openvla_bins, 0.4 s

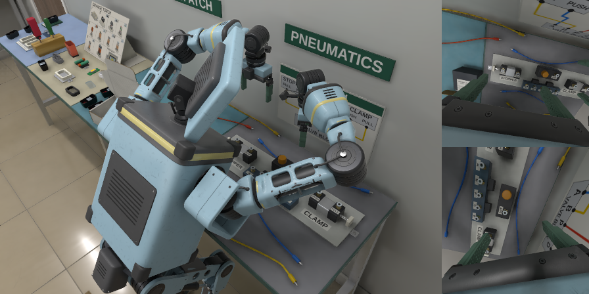R 294 -51 1229, 8 73 68, 30 -67 68, 109. L 128 -200 1282, 7 72 69, 68 47 -56, 110. Base. Camera 1035, -7 -72 -69

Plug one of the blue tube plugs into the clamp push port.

157 149 127 118 149 106 112 143 157 156 126 139 144 116 128 128 128
